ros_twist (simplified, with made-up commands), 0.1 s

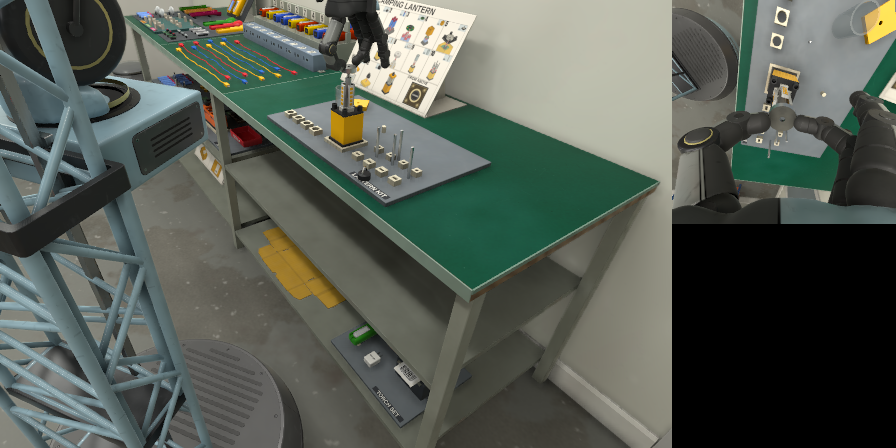R 601 -206 1004, 2 -1 -100, 92 -38 3, 28, tips 0 -29 158, 30 94 177, 0 22 160, -30 95 177. Camera -335 -523 1288, 75 27 -60, 36 -93 2

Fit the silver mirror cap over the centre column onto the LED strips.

twist: {linear: {x: 0.000, y: 0.000, z: 0.000}, angular: {x: 0.00, y: 0.00, z: 0.00}}
gripper: {position: 0.013}
thumb: {thumb_x: 0.000, thumb_y: 0.000, thumb_z: 0.000}
index: {index_x: 0.000, index_y: 0.000, index_z: 0.000}
middle: {middle_x: 0.000, middle_y: 0.000, middle_z: 0.000}
ring: {ring_x: 0.000, ring_y: 0.000, ring_z: 0.000}
